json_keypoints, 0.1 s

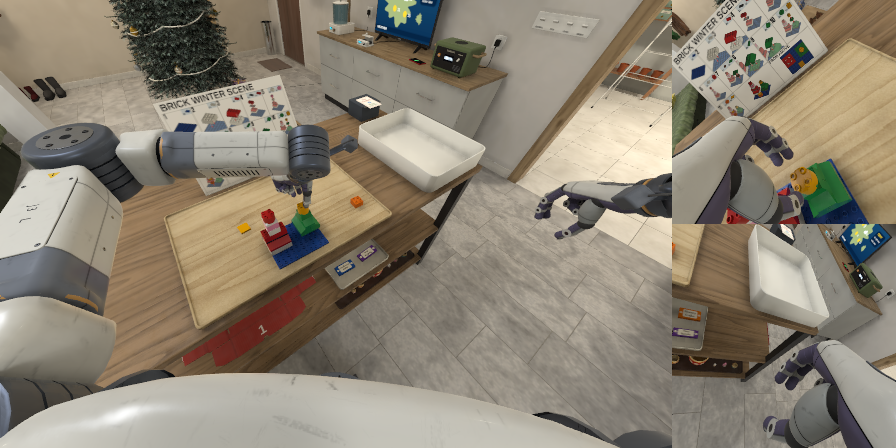R 468 -431 989, 0 0 -100, 99 17 0, 38, tips 15 20 125, 24 73 126, 6 74 125, -10 40 66, -21 39 60. L 537 135 950, 0 0 -100, -77 -64 0, 37, tips 15 -21 124, 24 -73 126, 7 -73 125, -10 -41 64, -22 -40 57. Base. Head 5 51. Camera 125 7 1364, 62 6 -78, 9 -100 0
{"right": {"points": [467.6, -430.8, 1109.1, 439.0, -436.2, 989.1, 496.4, -426.2, 989.1], "thumb": [15.1, 20.0, 124.8], "index": [23.6, 73.0, 125.6], "middle": [6.1, 73.6, 124.8], "ring": [-9.7, 40.1, 66.1], "little": [-21.4, 38.7, 59.9]}, "left": {"points": [536.6, 135.2, 1070.2, 514.7, 117.1, 950.1, 558.8, 153.6, 950.3], "thumb": [14.6, -20.9, 124.0], "index": [23.8, -73.1, 125.6], "middle": [6.6, -73.2, 125.4], "ring": [-9.8, -40.7, 63.6], "little": [-21.7, -39.7, 56.6]}, "base": [0.0, 0.0, 0.000], "head": [0.088, 0.896]}

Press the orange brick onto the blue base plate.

{"right": {"points": [467.9, -430.7, 1109.2, 439.1, -436.1, 989.2, 496.8, -426.1, 989.2], "thumb": [15.3, 20.0, 124.8], "index": [23.6, 72.9, 125.6], "middle": [6.1, 73.5, 124.8], "little": [-21.2, 38.6, 59.9]}, "left": {"points": [536.9, 135.1, 1073.9, 514.6, 117.0, 953.9, 559.3, 153.7, 954.0], "thumb": [15.4, -20.1, 124.0], "index": [23.8, -73.3, 125.7], "middle": [6.6, -73.2, 125.5], "ring": [-9.8, -40.7, 65.6], "little": [-21.8, -39.6, 58.0]}}
